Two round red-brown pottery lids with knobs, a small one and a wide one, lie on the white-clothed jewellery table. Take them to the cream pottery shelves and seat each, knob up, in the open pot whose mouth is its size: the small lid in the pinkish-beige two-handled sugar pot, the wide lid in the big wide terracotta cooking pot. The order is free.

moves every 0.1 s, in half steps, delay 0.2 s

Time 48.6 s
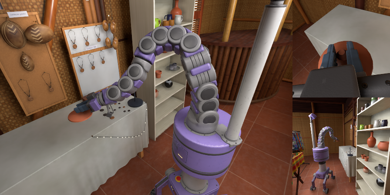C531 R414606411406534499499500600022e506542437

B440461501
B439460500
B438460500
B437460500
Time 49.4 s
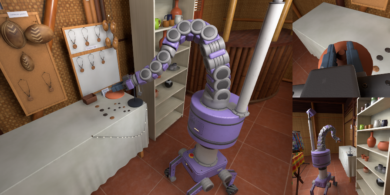C531 R449606462406534499498500600022e542542487

B436459500
B436459500
B436459500
B438460500
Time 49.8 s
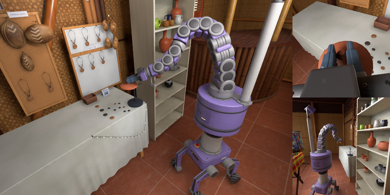C531 R468606489406534498498500600022e561542514

B440461500
B440461501
B441462501
B444464500
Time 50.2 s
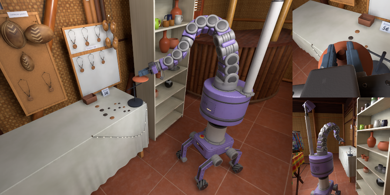C531 R486606515406534498498500600022e579542540

B445465500
B447466500
B450467500
B452469500
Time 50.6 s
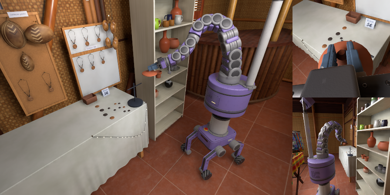C531 R503606539406534498498500600022e596542564

B455471501
B458473501
B460475500
B464477500
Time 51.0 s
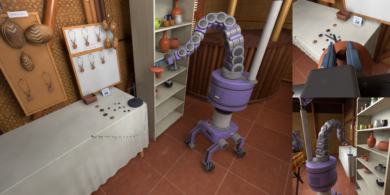C531 R518606559406534498498500600022e610542584

B467479500
B470481500
B473482500
B477485500
